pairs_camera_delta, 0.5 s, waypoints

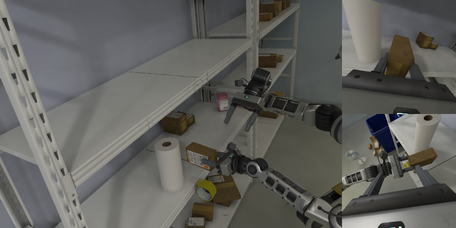R 251 39 1039, -47 88 -10, -64 -26 72, 87. L 154 176 1098, -70 -5 71, 67 -40 63, 51. Camera 1360, -13 -89 -44

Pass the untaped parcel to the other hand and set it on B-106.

R: position x=-8 y=+34 z=-2 rotation rx=-3.3 ry=-25.1 rz=-12.3 | L: position x=+56 y=+20 z=-107 rotation rx=+3.4 ry=+24.4 rz=+12.2 grip=-4
